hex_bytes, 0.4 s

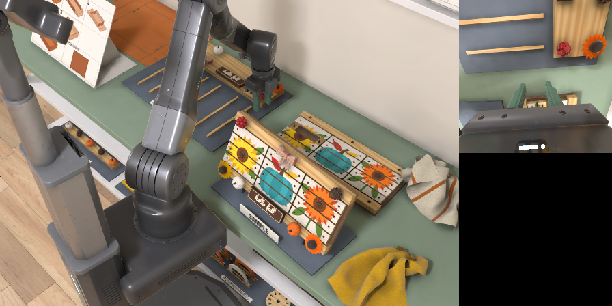R 82 1142 1275, 1 100 -1, 71 0 70, 40. Base. Camera 1229, -1 73 68, 100 2 0

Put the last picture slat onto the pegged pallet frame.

CBE8257EC800800800A33800800800
